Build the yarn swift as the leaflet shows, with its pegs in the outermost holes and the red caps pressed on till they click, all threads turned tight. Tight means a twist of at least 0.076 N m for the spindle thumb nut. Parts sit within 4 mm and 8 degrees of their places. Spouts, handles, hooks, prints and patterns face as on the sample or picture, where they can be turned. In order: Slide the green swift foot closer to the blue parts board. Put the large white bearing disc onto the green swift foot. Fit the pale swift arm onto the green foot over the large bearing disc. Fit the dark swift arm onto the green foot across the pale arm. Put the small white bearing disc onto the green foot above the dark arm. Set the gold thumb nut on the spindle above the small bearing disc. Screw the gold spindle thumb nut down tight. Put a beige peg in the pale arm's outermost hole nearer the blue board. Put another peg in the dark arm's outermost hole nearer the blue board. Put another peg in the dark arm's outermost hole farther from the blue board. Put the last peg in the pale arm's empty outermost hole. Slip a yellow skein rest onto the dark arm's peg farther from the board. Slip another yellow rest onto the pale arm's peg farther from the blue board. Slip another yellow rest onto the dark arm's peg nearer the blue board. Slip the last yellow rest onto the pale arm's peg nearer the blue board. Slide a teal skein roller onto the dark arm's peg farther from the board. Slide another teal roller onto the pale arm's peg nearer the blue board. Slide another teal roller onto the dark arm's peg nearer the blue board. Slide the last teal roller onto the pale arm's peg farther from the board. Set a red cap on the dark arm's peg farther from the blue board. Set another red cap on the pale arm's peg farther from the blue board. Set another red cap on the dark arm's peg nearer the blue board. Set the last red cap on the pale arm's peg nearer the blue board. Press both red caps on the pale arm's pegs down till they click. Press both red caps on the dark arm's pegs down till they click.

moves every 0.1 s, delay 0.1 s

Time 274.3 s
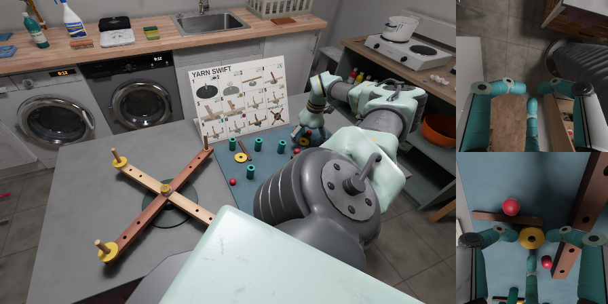C547 R574653407500600500495500400050t500467634i528516634m471516634e584569342 L381585203500600500547500588022t500519633i517490633m484491633e393532134 E439547

hold
hold
R500500499
hold
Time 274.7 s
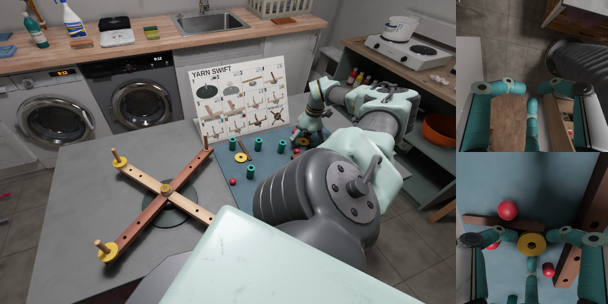C547 R574656407500600500495500400050t500467634i528517634m471516634e583570342 L381585203500600500547500588022t500519633i517490633m484491633e393532134 E439547

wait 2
Rt500505499i496497499m505498499
hold
Ri496498499m504498499
Rt500498500i498499499m501499499
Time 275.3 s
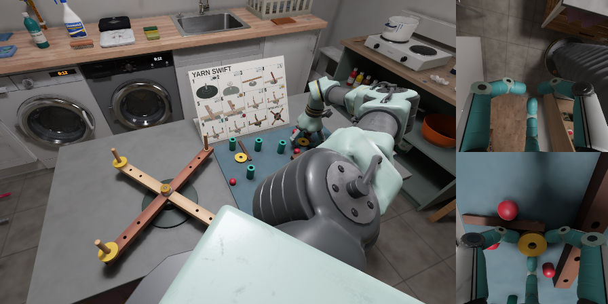C547 R574657407500600500495500400044t500471633i527515633m474515633e583570342 L381585203500600500547500588022t500519633i517490633m484491633e393532134 E439547

Rt500499500i495498498m504497498
Rt500501500
R500495498t500502499i496498498
R500489498
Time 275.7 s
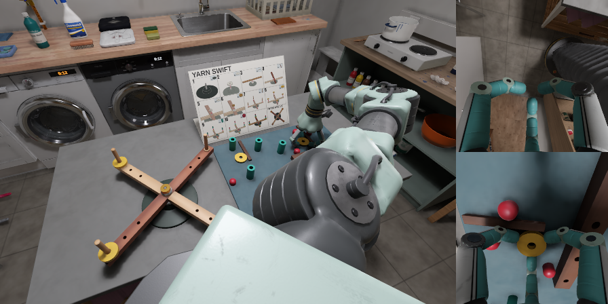C547 R574657407500600500495500400043t500470633i525514633m474514632e583570342 L381585203500600500547500588022t500519633i517490633m484491633e393532134 E439547

R498478498
R494463497
R485451495e511480493
R472443492e511478493
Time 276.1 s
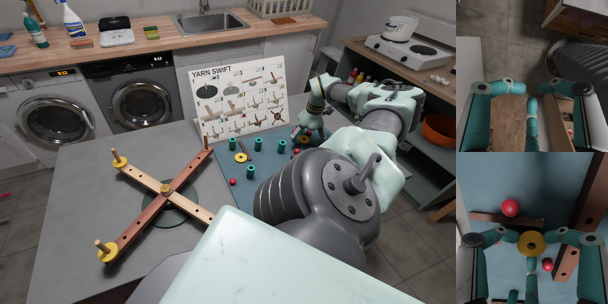C547 R574652406500600500495500400043t500470633i525514632m474514632e585568341 L381585203500600500547500588022t500519633i517490633m484491633e393532134 E439547

R458443489i497498499e507481496
R447448487
R439455485
R433463484
